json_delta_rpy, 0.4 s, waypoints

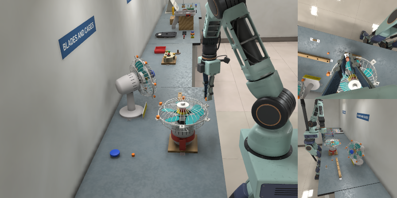R 191 -414 240, 0 0 -100, -46 89 0, 13. Base. Camera 312 810 863, 11 -88 -46, -99 -10 -6

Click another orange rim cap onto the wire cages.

{"arm": {"position": {"x": 0.3, "y": -0.9, "z": -4.5}, "rotation": {"roll": -0.1, "pitch": 0.3, "yaw": -0.1}, "grip": 0.00}, "base": {"forward": 0.0, "left": -0.1, "turn_left": 0.0}}
